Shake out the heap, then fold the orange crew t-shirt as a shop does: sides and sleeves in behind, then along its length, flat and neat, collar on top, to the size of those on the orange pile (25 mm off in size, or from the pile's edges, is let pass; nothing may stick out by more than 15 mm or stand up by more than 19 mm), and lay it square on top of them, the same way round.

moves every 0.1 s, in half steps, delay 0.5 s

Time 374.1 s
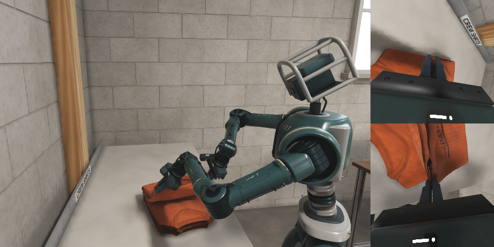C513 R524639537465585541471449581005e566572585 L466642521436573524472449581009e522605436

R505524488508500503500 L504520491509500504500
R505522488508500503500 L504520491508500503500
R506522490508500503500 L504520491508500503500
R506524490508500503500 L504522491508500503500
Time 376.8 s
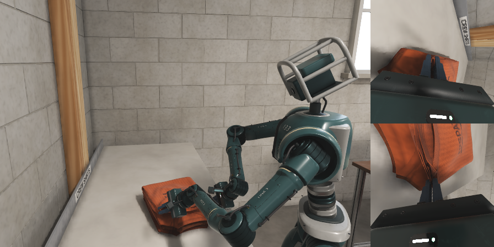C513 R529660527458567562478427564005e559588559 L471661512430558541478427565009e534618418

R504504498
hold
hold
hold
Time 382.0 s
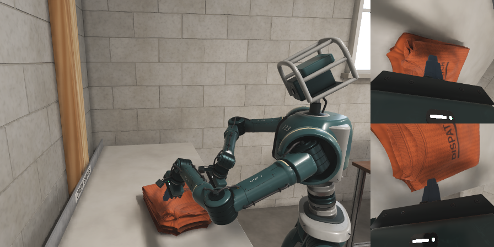C513 R523649533470587539468452582000e564581580 L476649517466586537468452582000e522602425

R500540496 L502540495
R499548494 L500550496
R500544496 L501544497
R502532495 L501534497
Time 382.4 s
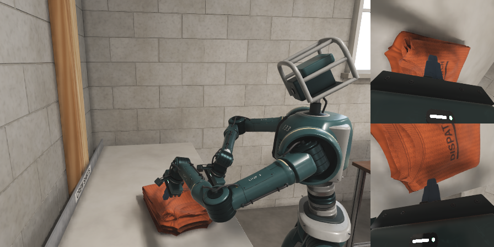C513 R522649534470587538468453582000e564581581 L476649517467587537468453582000e522602427

R502520495 L503524496
R503514496 L502518495
R503514496 L500518496
R501514497 L500518496
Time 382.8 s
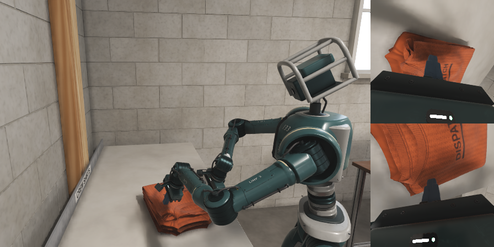C513 R522656533470587538468453582000e564585579 L476656517467587537468453582000e523605426

R500512496 L502516495
R504508494 L500510491
R504504491 L501506488e498494492
R504502491 L500504487
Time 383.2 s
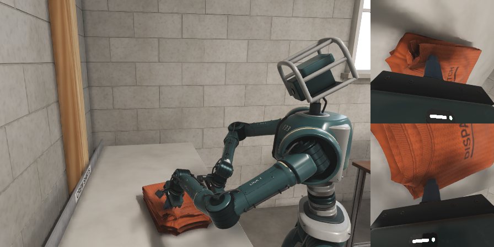C513 R523661532470587538468453582000e564588578 L477661516467587537468453582000e524607426

R504500491 L499504485
R506500490 L499504485
R504500491 L499504485
R504502491 L499504485
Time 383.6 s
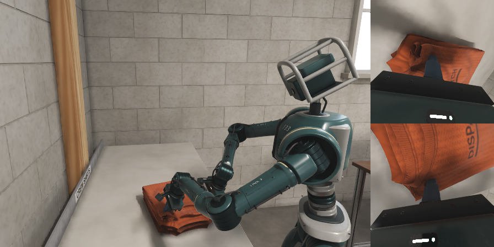C513 R523663531470587538468453582000e564590577 L477664515467587537468452582000e525608425

R503502492 L499504485
R502500495
hold
L500504496
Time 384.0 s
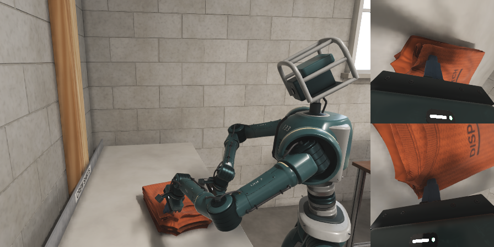C513 R524663530470587538468453582000e564590576 L477664513467586538468452582000e525607423

hold
hold
hold
hold
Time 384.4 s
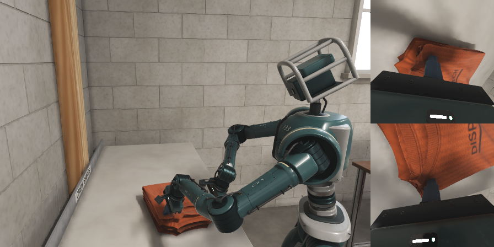C513 R525663528470587538468453582000e564591575 L477664511467586538468452582000e525607421

hold
R500504500
R500506500
R500506500
R499506498
R503506496
R506504495
R507504492e497496495
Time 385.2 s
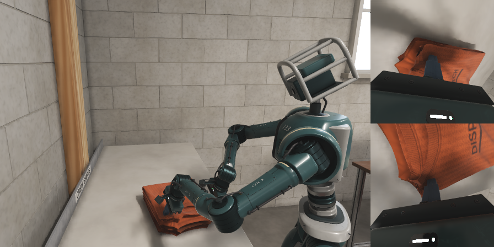C513 R525664528470587538468453582000e564591575 L477664511467586538468452582000e526607421

R509504491
R509504491
R508504494
R504502495
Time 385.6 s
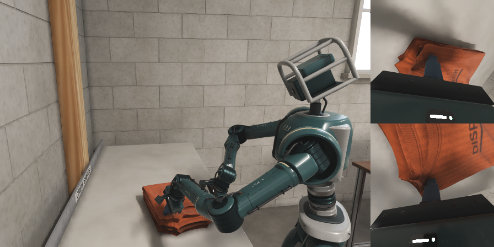C513 R525664528470587538468453582000e564591574 L477664511467586538468452582000e526607421

hold
hold
hold
hold
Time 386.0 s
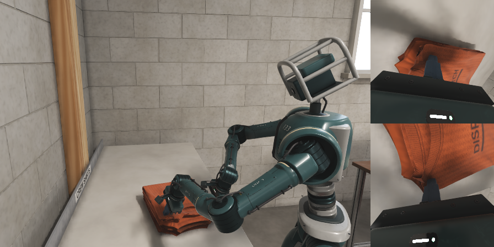C513 R526664526470587538468453582000e563591573 L477664511467586538468452582000e526607421

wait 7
R500484500
R500466500
R496456502
R493458508499500498511
R476470528492500497500
R457480551487500496519
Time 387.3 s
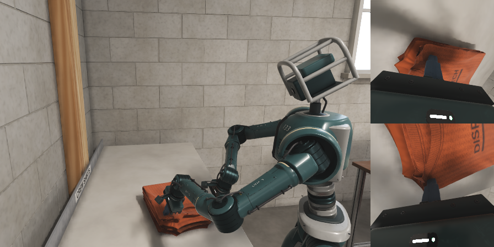C513 R527664526470587538468453582000e563591573 L477664511467586538468452582000e526607421

R448486565483500493500
R448486565480500492513e527484558
R448486565480500492500e525484548
R450488564481500494514
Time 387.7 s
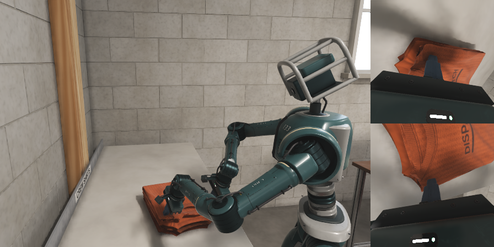C513 R526656526470588538467453582003e563587575 L477664511467586538468452582000e526607421

R459496557481500494500
R469508549480500492515
R474512545480500492500
R475514544478500493515
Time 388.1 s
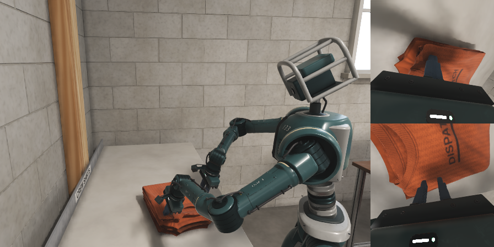C513 R517653538475593527466465587031e568584587 L477664511467586538468452582000e526607421

R475514544478500493500
R476514541481500494500
R486514525489500497500
R495518507
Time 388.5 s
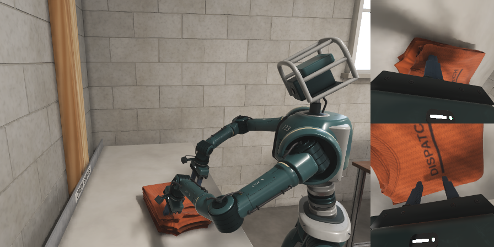C513 R508652550480597513464480591054e572583594 L477664511467586538468452582000e526607421

R497518499
R500520500
R500522500
R500520500
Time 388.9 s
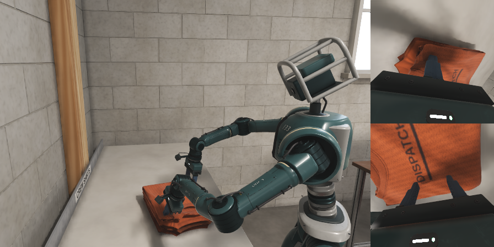C513 R503655559486599498463497593069e575587597 L477664511467586538468452582000e526607421

R500520500
R500518500
R500512500
R500506500
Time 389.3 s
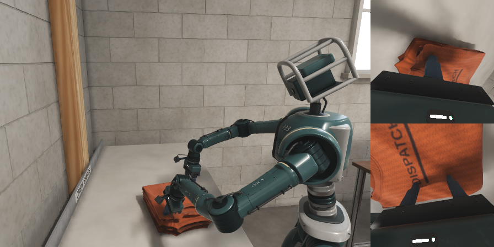C513 R502658560486599496463498593069e576589596 L477664511467586538468452582000e526607421

hold
hold
R500504500
R500508500
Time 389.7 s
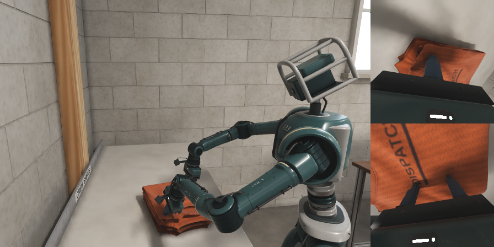C513 R502662561486599496463498593068e576591595 L477664511467586538468452582000e526607421

R500510500
R499510498
hold
R500506500
hold
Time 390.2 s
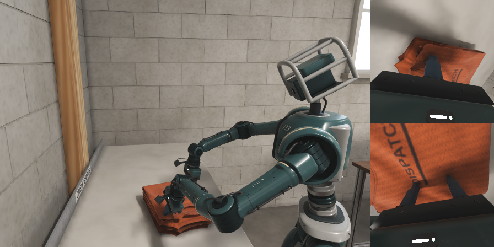C513 R502663560486599496463498593068e576591595 L477664511467586538468452582000e526607421

hold
R501492502e496488502
R501480502
R499472503
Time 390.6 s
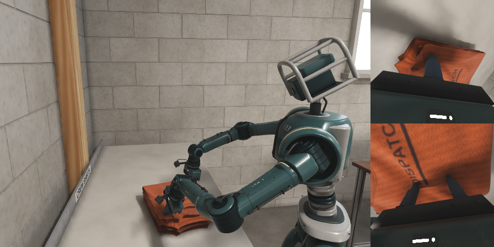C513 R502664560486599496463498593068e575592595 L477664511467586538468452582000e526607421

R499470503
R499468503
R501470506
R498474523
R498480544
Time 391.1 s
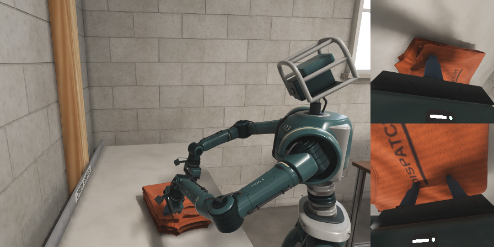C513 R502662561486599497463498593069e575590596 L477664511467586538468452582000e526607421

R497484555
R498486557
R497486555
R497486551
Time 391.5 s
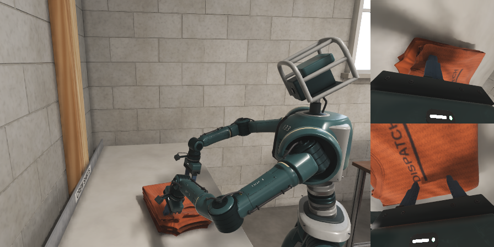C513 R502655562486599497463498593069e576587597 L477664511467586538468452582000e526607421

R498490532
hold
R500500500
hold
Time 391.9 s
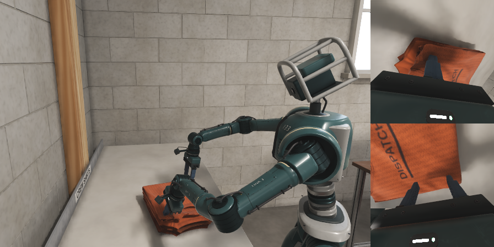C513 R502651573486599496463498593069e579585601 L477664511467586538468452582000e526607421

R500506500
R506526504e501502502
R512546505e506512504
R509542504
R504530500
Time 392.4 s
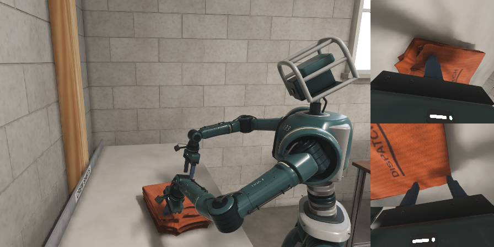C513 R502650579486599496463498593069e581584603 L477664511467586538468452582000e526607421

R499520498
R499522498
R500522500
R502522499
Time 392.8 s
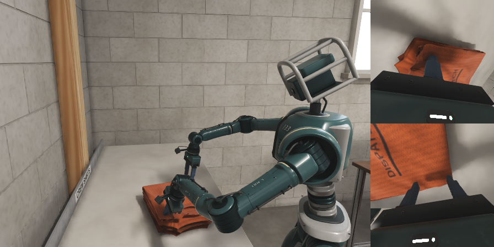C513 R503655580486599497463498593069e581586603 L477664511467586538468452582000e526607421

R501520497
R501520497
R499514498
R500510500
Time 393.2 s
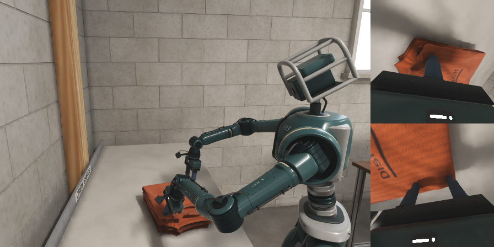C513 R503660579486599496463498593069e581588603 L477664511467586538468452582000e526607421

hold
hold
hold
R499486498501500497503
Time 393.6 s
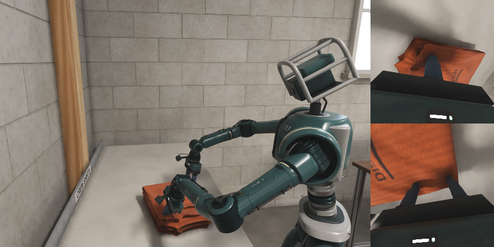C513 R504664579486599496463498593069e581590602 L477664511467586538468452582000e526607421

R494466496501500497504
R490454494
R489454492498500501509
R484470486
R476488479500500500510
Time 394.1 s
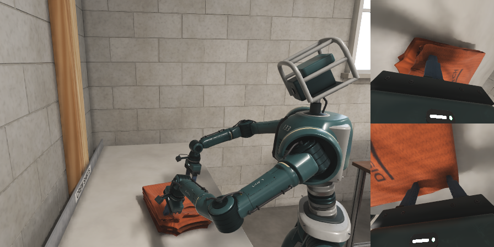C513 R504664579486599497463498593069e581591602 L477664511467586538468452582000e526607421

R472498472
R472498472500500500510
R473498473
R473498473500500500510
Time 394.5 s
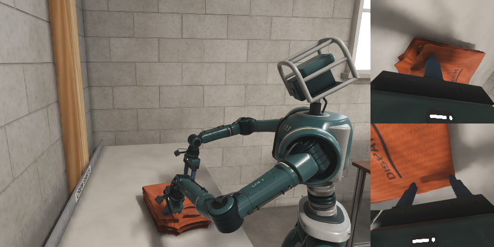C513 R502655578486599496463498593082e580587602 L477664511467586538468452582000e526607421

R473500473
R473500473
R482510482
R492520493e493502486
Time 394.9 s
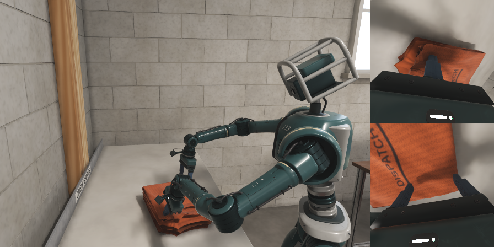C513 R496654572486599496463498593100e575587596 L477664511467586538468452582000e526607421

R497526499
R499524498
R498526496
R497524499
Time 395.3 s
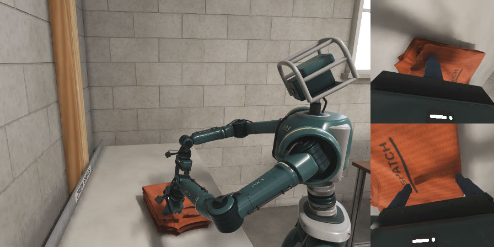C513 R490654567486599496463498593110e570587589 L477664511467586538468452582000e526607421

R497524499
R498522496
R498516496
hold
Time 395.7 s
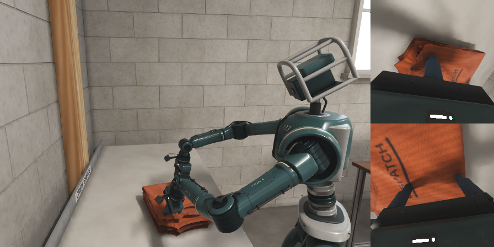C513 R490659566486599496463498593110e569589586 L477664511467586538468452582000e526607421

hold
hold
R501488502
R501472502
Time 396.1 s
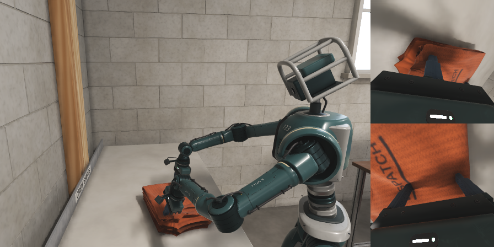C513 R489664566486599496463498593110e568591584 L477664511467586538468452582000e526607421

R500462500
R499460498
R495448496
R492440493
R495458494
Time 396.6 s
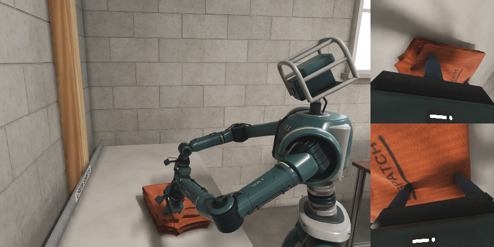C513 R489663566486599496463498593110e568591584 L477664511467586538468452582000e526607421

R498486496
hold
hold
L500488496
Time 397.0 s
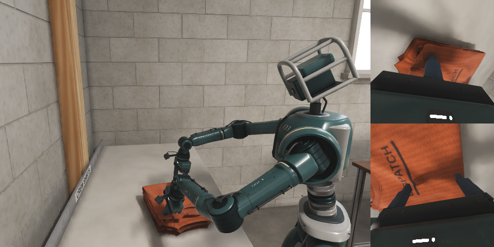C513 R489654565486599496463498593110e568587587 L477664511467586538468452582000e526607421

L502472495
L500462496
L501462497497500499518
L505472502492500497500
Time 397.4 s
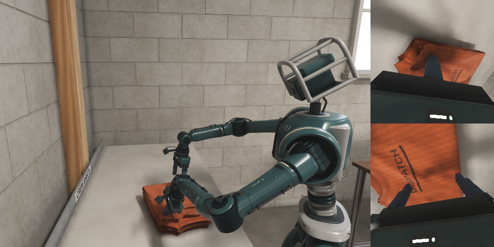C513 R488649565486599497463498593110e568585587 L477664511467586538468452582000e526607421

L510480506484500495536
L513486507479498495500
L511486508479498495537
L513486507479500495500
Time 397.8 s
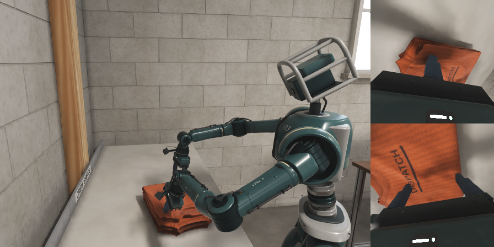C513 R488649565486599496463498593110e568585587 L477658510467587537468453582000e525605420

L513486507479500495537
L512486505479498495500
L512486505478498493537
L512484505478500493500
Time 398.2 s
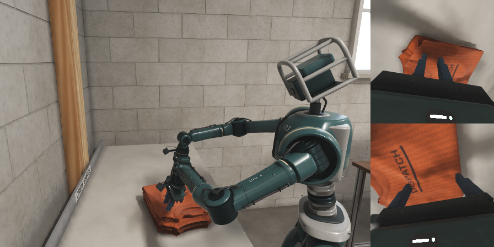C513 R488649565486599497463498593110e568585587 L479654511469591526466464587032e522602424

L513484507479500495538
L513486507479498495500
L510486506479498495500
L506490504
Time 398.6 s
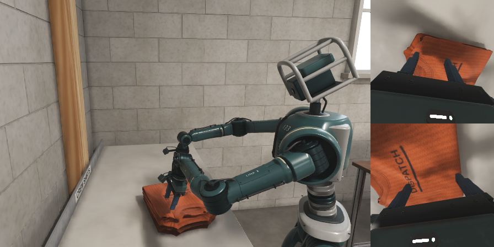C513 R488649565486599497463498593110e568585587 L481651512472595512464479591068e520600432

L503496501
hold
hold
hold
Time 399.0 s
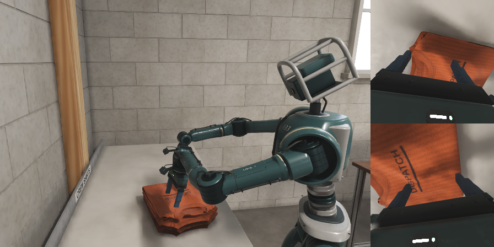C513 R488649565486599497463498593110e568585587 L484648513476597496463494593104e518596441

hold
L500500500 B501499500
B504494501
B508488502
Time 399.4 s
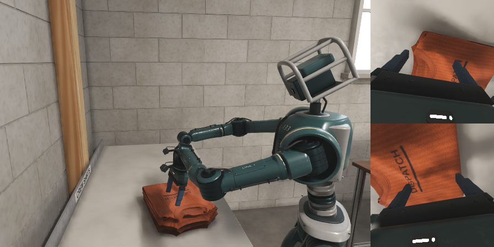C513 R488649565486599496463498593110e568585587 L484647513477597493463498593110e518595444

B512482503
B516476503
B520472504
B522468505
B524466506
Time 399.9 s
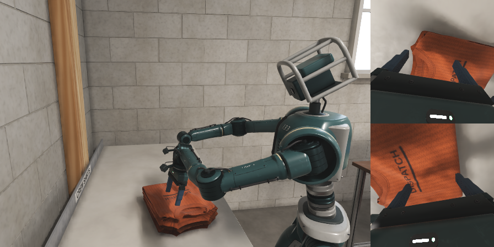C513 R488649566486599497463498593110e568585588 L484647514477597493463498593110e517595445

B525464506
B525464505
B524465505
B522467505
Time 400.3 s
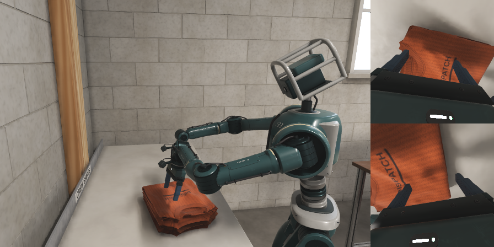C513 R484649577486599496462498593110e564585598 L481647526477597493462498593110e515595455

B520471505
B518475504
B514480503
B510485502
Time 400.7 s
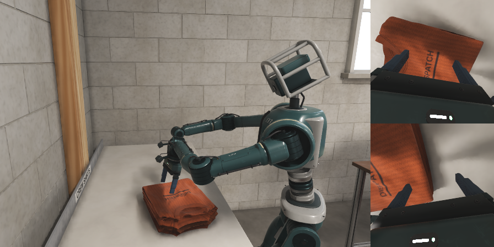C513 R479649593486599496461498592110e558585615 L476647541477597493461498592110e512595471

B506491501
hold
hold
hold
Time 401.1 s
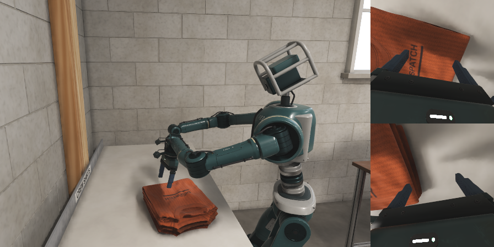C513 R474649605486599496459498591110e553585629 L472647554477597492459498591110e509595485

hold
hold
hold
hold
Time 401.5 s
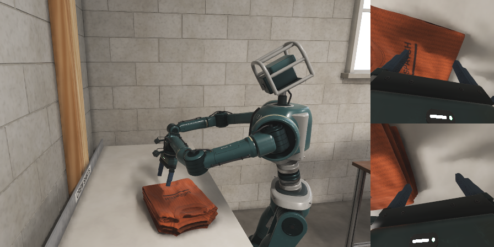C513 R473649609486599496459498591110e551585634 L471647557477597492459498591110e507595490

R526482498498502501500 L500514500500502500500
R552466496496506502500 L500530500500506500500
R564458499496506505500 L502536499498506501500
R565458496496506505500 L501534497498506501500
R568454497 L501532497
